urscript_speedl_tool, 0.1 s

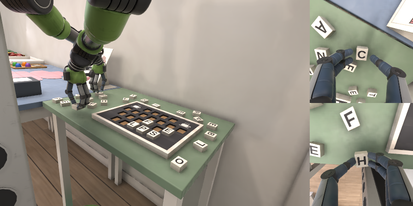R -293 248 634, 2 100 0, 89 -2 -46, 25, tips 0 -20 145, 12 22 146, -12 22 146. L -293 255 905, -1 100 -2, 30 2 95, 39, tips 0 29 145, 12 -27 147, -12 -27 147. Base. Camera 296, 3 32 95, 100 -9 0

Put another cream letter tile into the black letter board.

speedl(in_tool([0.112, 0.107, -0.051, 0.04, 0.07, 0.14]), a=5) # right
rq_move(234) # right
set_thumb([0.000, -0.014, 0.008]) # right
set_index([0.000, 0.000, 0.000]) # right
set_middle([0.000, 0.000, 0.000]) # right
speedl(in_tool([0.000, 0.000, 0.000, 0.00, 0.00, 0.00]), a=5) # left
rq_move(176) # left
set_thumb([0.000, 0.000, 0.000]) # left
set_index([0.000, 0.000, 0.000]) # left
set_middle([0.000, 0.000, 0.000]) # left
set_base([0.000, 0.000, 0.00])
